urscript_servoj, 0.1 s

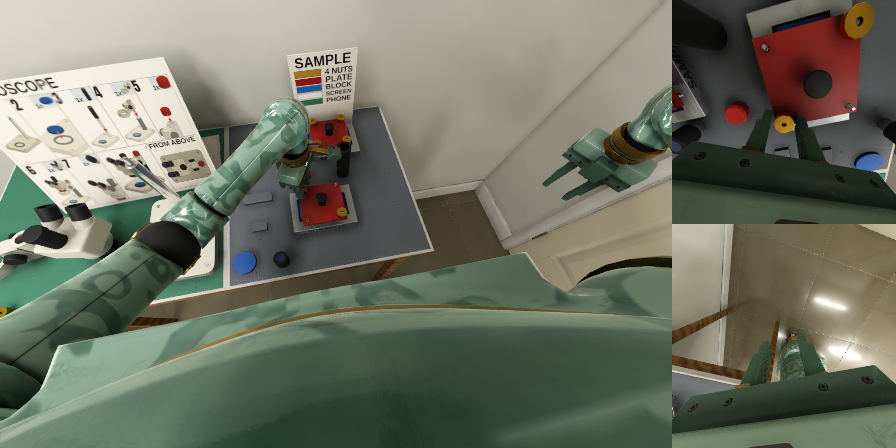R joints -21 59 36 108 109 -126 103, 301 -553 139, 1 0 -100, -87 -49 -1, 37. L joints 48 2 -53 81 84 -132 166, 461 10 61, -1 0 -100, -90 44 1, 33. Torso joints 345. Base. Camera 121 -12 575, 39 -8 -92, -19 -98 0
servoj([-0.3641, 1.0257, 0.6221, 1.8766, 1.9025, -2.1965, 1.8046]) # right
rq_move(170) # right
servoj([0.8425, 0.0431, -0.9286, 1.4122, 1.4635, -2.3085, 2.9047]) # left
rq_move(178) # left
set_torso([0.345])
set_base([0.000, 0.000, 0.0000])

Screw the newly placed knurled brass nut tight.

servoj([0.8437, 0.0433, -0.9276, 1.4104, 1.4635, -2.3098, 2.9185]) # left
